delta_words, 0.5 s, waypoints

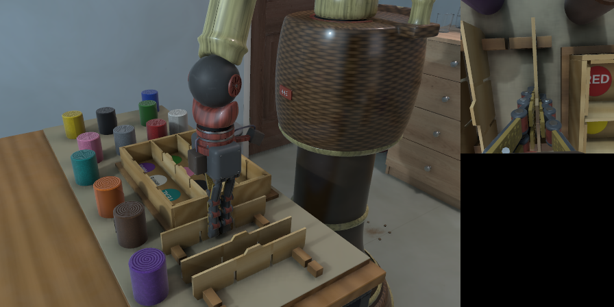R -27 456 603, 0 100 0, -53 0 85, 3. Base. Camera 1257, 0 45 89, 100 0 0

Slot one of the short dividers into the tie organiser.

R left 9 up 62 away 29 tipaway 0 close 3 B500500500
